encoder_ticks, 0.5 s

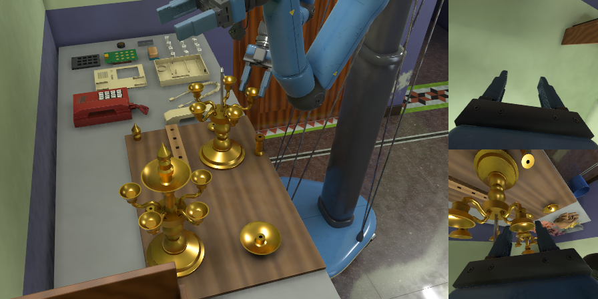R joints -51 -17 132 -3 -73 0, 328 79 258, 45 50 -74, -77 64 -4, 49. L joints 15 24 141 0 -85 0, 581 349 618, 95 25 -17, -26 97 0, 64. Torso joints 793. Base. Camera 689 1064 955, -20 -72 -66, -96 27 0
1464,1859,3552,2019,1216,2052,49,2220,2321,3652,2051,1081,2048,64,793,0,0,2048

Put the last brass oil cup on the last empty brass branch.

1465,1853,3537,2019,1236,2051,39,2220,2321,3651,2051,1082,2048,64,793,0,0,2048
